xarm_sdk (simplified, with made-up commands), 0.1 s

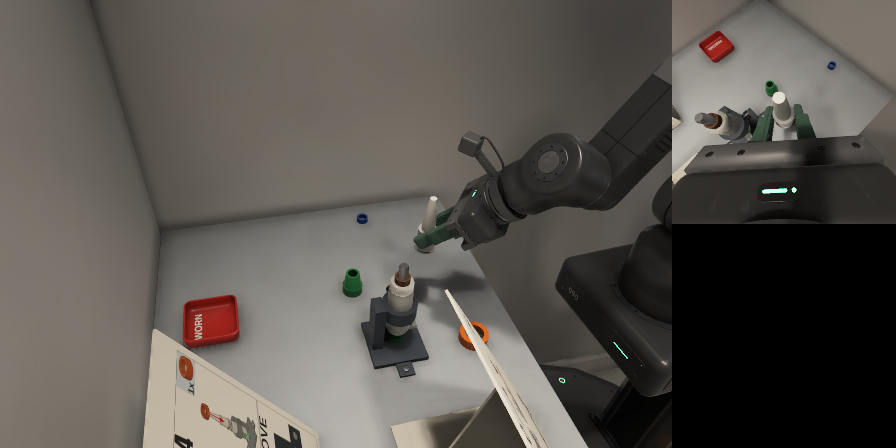R 469 -102 147, 51 -46 -73, -67 -74 0, 28. Camera 752 417 652, -20 -74 -65, -97 26 0
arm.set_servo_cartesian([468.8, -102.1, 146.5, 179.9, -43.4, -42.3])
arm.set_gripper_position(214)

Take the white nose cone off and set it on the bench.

arm.set_servo_cartesian([456.7, -116.1, 97.9, 179.7, -42.6, -44.4])
arm.set_gripper_position(0)
